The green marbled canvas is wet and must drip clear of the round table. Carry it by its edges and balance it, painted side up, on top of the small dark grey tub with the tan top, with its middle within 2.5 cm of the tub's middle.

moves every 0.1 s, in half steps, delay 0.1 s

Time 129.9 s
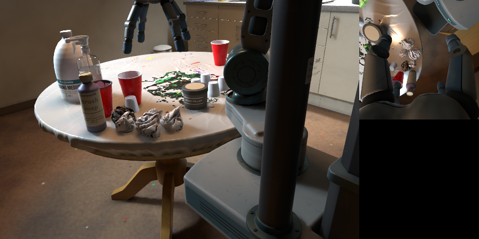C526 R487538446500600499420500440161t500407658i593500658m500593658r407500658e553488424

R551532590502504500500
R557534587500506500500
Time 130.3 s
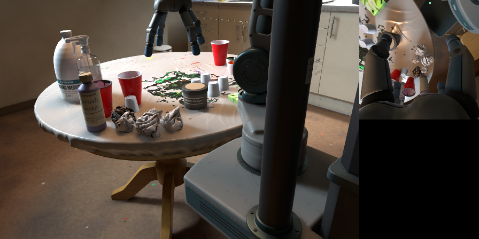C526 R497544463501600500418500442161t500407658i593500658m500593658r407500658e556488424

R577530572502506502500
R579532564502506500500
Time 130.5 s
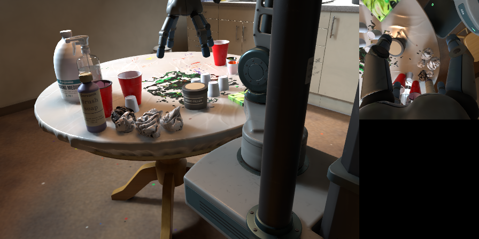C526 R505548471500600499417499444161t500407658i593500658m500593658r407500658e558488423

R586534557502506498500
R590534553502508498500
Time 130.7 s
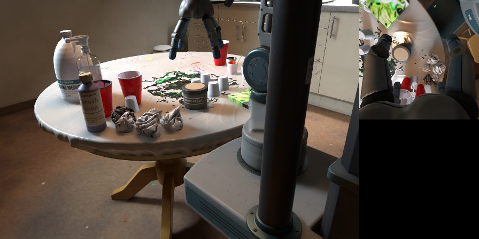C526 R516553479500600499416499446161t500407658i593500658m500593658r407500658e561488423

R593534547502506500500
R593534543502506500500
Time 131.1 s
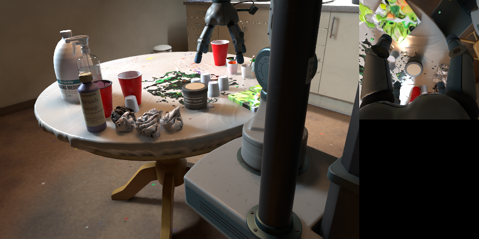C526 R536560489500600499414499450161t500407658i593500658m500593658r407500658e565487424

R595536542
R593538541502504498500
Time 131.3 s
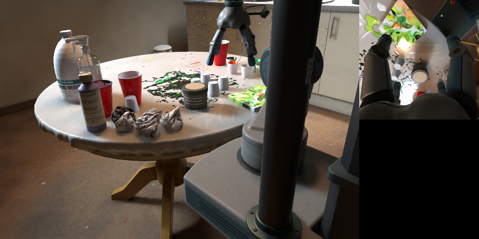C526 R544563493499600500413499451161t500407658i593500658m500593658r407500658e566487424

R585542539500504498500
R576544534500504498500
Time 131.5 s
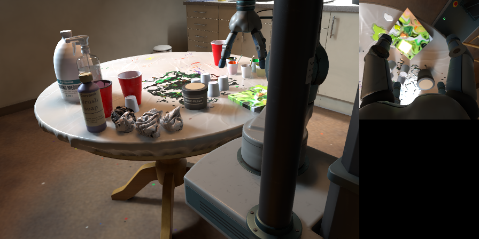C526 R556569498500600499412499452161t500407658i593500658m500593658r407500658e568488429

R556542527
R533538517
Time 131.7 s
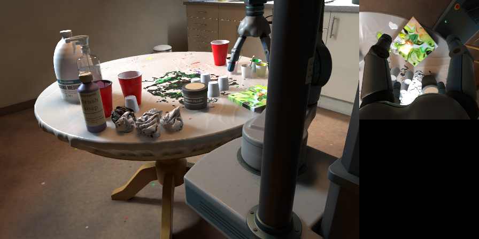C526 R562572500500600499412499453161t500407658i593500658m500593658r407500658e569488431

R513528507
R504516502502502500500
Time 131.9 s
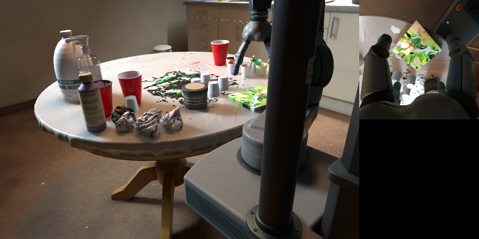C526 R565577502500600499412500453161t500407658i593500658m500593658r407500658e570489434

R500508500
hold
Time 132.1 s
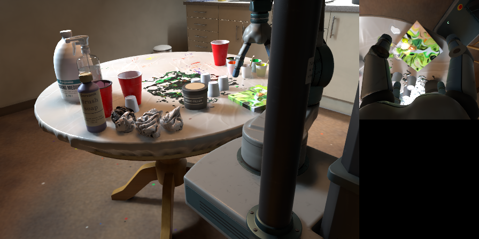C526 R565578502500600500411500454161t500407658i593500658m500593658r407500658e570489434

hold
R500502500
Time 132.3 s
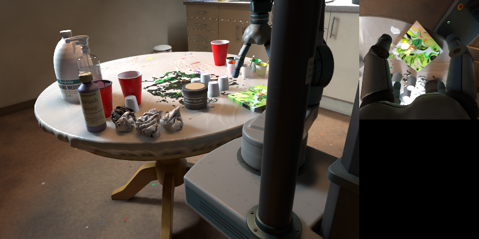C526 R565578502500600500411500454161t500407658i593500658m500593658r407500658e570489434

R504524502
R508548505
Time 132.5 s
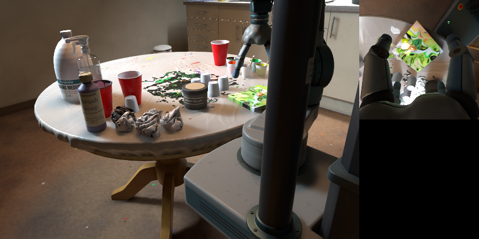C526 R565579502500600500411500454161t500407658i593500658m500593658r407500658e570489434

R508568507
R506576504
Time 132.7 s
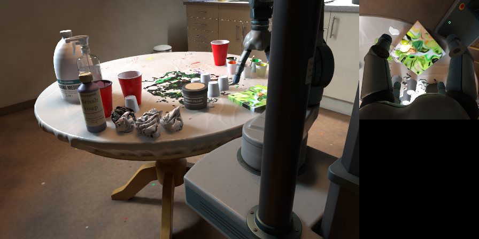C526 R566587503500600500411500454161t500407658i593500658m500593658r407500658e570490439

R504566502
R502548500e506510523
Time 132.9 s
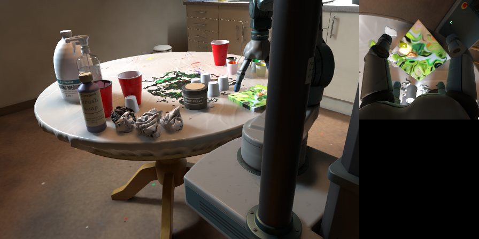C526 R567595503500600499411499454161t500407658i593500658m500593658r407500658e570491443

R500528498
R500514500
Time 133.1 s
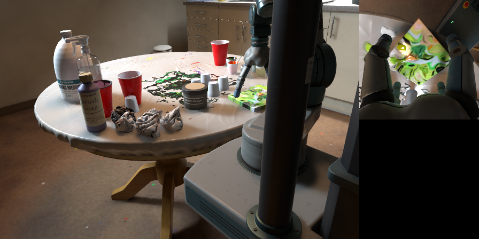C526 R567598503500600500411500454161t500407658i593500658m500593658r407500658e571492444

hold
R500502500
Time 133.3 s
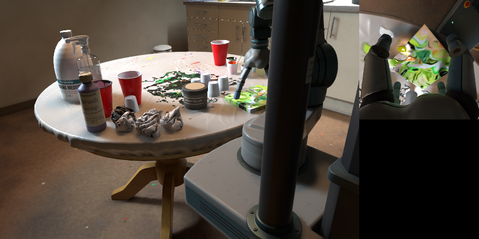C526 R567599503500600500411500454161t500407658i593500658m500593658r407500658e571492445

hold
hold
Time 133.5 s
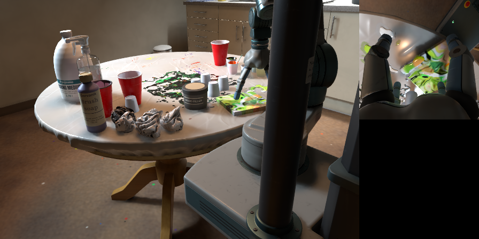C526 R567599503500600500411500454161t500407658i593500658m500593658r407500658e571492445

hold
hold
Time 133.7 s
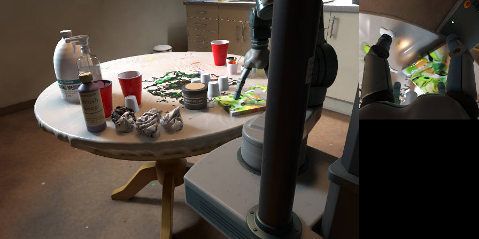C526 R567599503500600500411500454161t500407658i593500658m500593658r407500658e571492445

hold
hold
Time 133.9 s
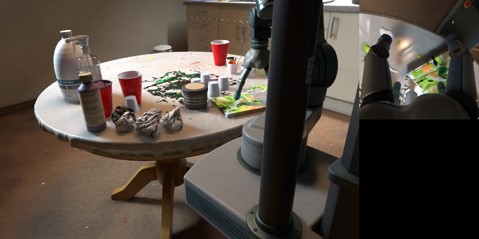C526 R567599503500600500411500454161t500407658i593500658m500593658r407500658e571492445

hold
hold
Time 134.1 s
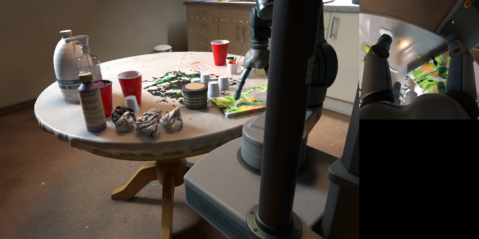C526 R567599503500600500411500454161t500407658i593500658m500593658r407500658e571492445

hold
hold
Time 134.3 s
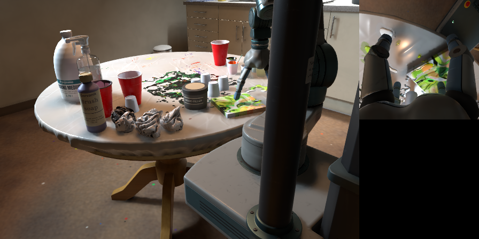C526 R567599503500600500411500454161t500407658i593500658m500593658r407500658e571492445

hold
R483498491500506500500
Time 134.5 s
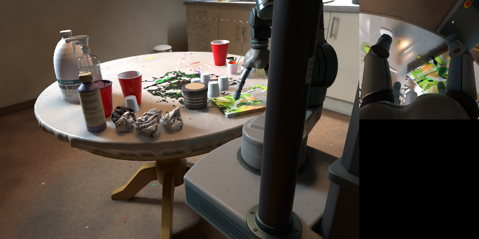C526 R567599503500600500411500454161t500407658i593500658m500593658r407500658e571492445

R464498479500514500500
R446498472500520500500
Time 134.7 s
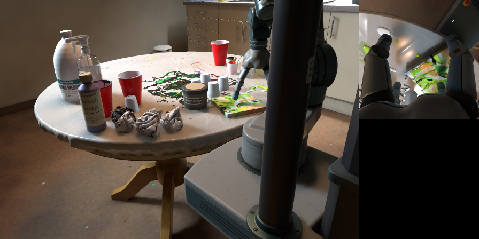C526 R563599501500600500409500458161t500407658i593500658m500593658r407500658e569491443

R440498467500522500500
R437498465500518500500
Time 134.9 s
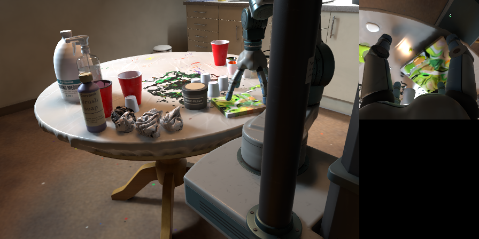C526 R556599498500600500406500466161t500407658i593500658m500593658r407500658e567490441

R440502467500512500500
R458520477498506500500
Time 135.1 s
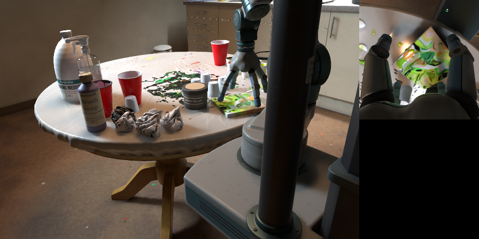C526 R550599494500600501404500471161t500407658i593500658m500593658r407500658e564489438

R477538488
R490536497
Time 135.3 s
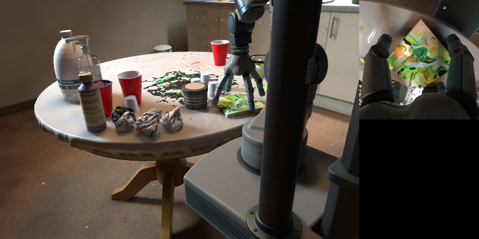C526 R547602493500600500404501472161t500407658i593500658m500593658r407500658e563490439

R498522498
hold
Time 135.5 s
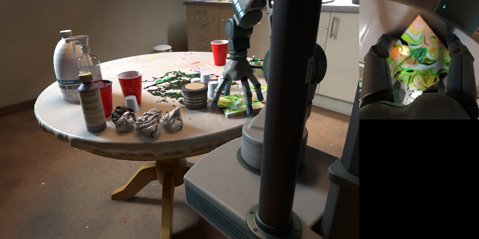C526 R547606492500600500404500472161t500407658i593500658m500593658r407500658e562491443

R502502500
hold
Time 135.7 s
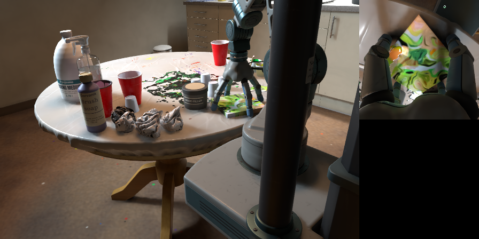C526 R547606492500600500404500472161t500407658i593500658m500593658r407500658e562491443

hold
hold
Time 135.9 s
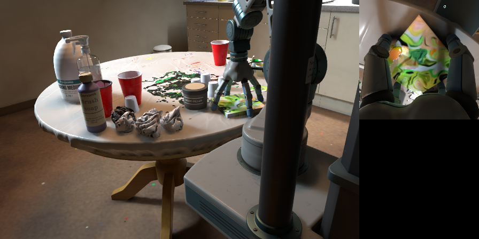C526 R547606492500600500404500472161t500407658i593500658m500593658r407500658e562491443

hold
hold
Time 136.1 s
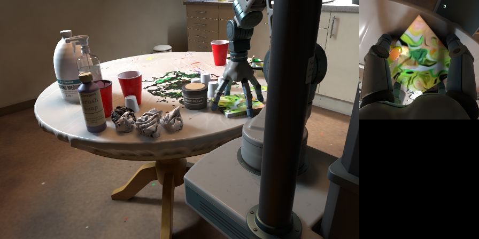C526 R547606492500600500404500472161t500407658i593500658m500593658r407500658e562491443

hold
hold
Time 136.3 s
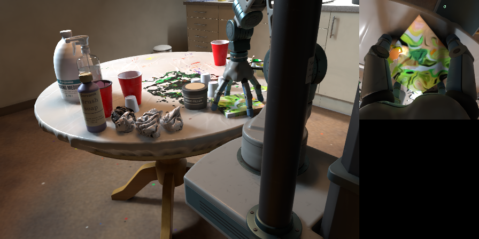C526 R547606492500600500404500472161t500407658i593500658m500593658r407500658e562491443

hold
Rt500507500i493500500m500493500r507500500
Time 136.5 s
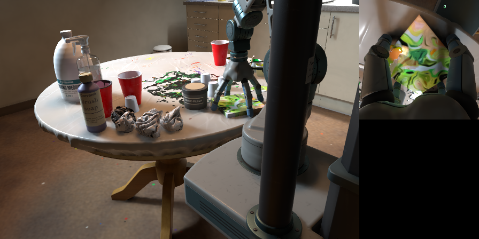C526 R547606492500600500404500472161t500407658i593500658m500593658r407500658e562491443

Rt500512500i488500500m500488500r512500500
Rt500511500i489500500m500489500r511500500
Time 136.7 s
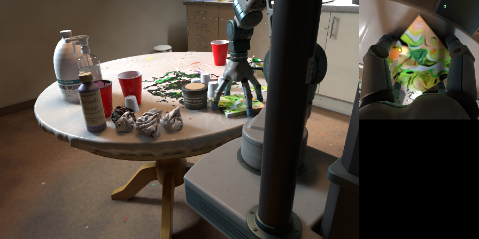C526 R547606492500600500404500472155t500414658i587500658m500587658r413500658e562491443

Rt500508500i489500500m500489500r511500500
Rt500505501i492500502m500492502r508500502
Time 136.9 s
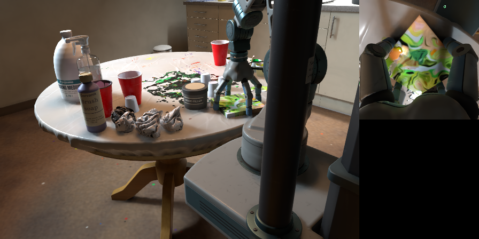C526 R547606492500600500404500472150t500416657i584500657m500585657r416500657e562491443

Rt500514503i479500504m500478504r521500504
Rt500523503i465500504m500464504r535500504
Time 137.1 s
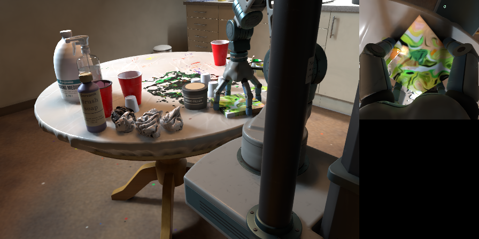C526 R547606492500600500404500472148t500417657i584500657m500584657r416500657e562491443

Rt500526502i461500502m500461502r539500502
hold
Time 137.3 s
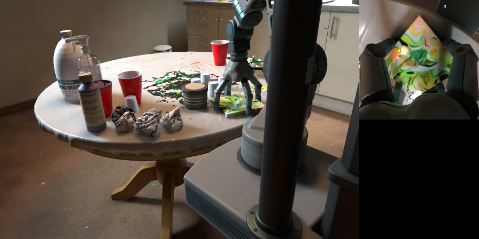C526 R547606492500600500404500472147t500418657i583500658m500583657r417500658e562491443

Rm500461502
hold
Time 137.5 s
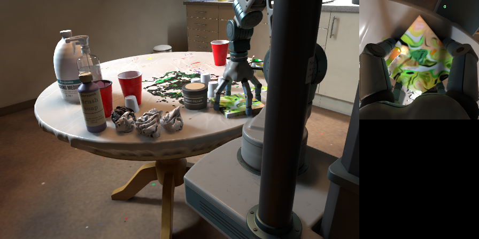C526 R547606492500600500404500472147t500418657i583500658m500583657r417500658e562491443

Rt500526503r539500502
hold
